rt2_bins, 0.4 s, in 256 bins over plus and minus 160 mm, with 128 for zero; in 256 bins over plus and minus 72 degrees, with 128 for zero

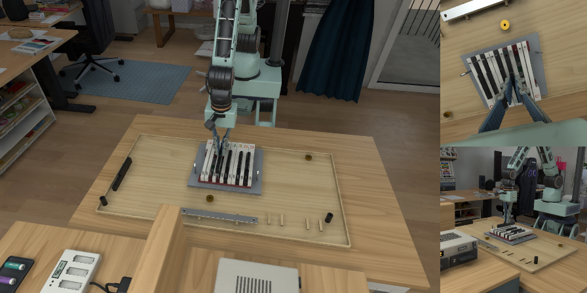R 444 -40 111, 0 0 -100, -2 -100 0, 10. Base. Camera 1150 57 779, -73 -10 -68, -14 99 0

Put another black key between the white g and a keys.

0 133 130 125 128 128 128 255 128 128 128
